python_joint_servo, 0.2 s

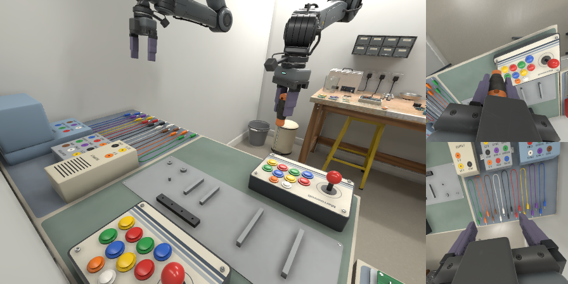R joints -31 -6 8 137 9 -95 -19, 275 -290 325, 17 0 -99, 0 -100 0, 94. L joints -46 3 -8 126 21 -79 136, 166 236 213, 0 0 -100, 53 85 1, 33. Torso joints 754. Base. Camera 753 401 400, -71 -52 -48, -60 80 4
right.servo_j([-0.545, -0.107, 0.143, 2.384, 0.152, -1.664, -0.331])
right.gripper.move(0.094)
left.servo_j([-0.796, 0.059, -0.141, 2.195, 0.358, -1.384, 2.367])
left.gripper.move(0.033)
torso.move(0.754)
base.move(0.000, 0.000, 0.000)

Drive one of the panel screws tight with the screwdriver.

right.servo_j([-0.545, -0.107, 0.144, 2.384, 0.152, -1.665, -0.332])
left.servo_j([-0.784, 0.076, -0.178, 2.190, 0.467, -1.387, 2.479])
left.gripper.move(0.023)
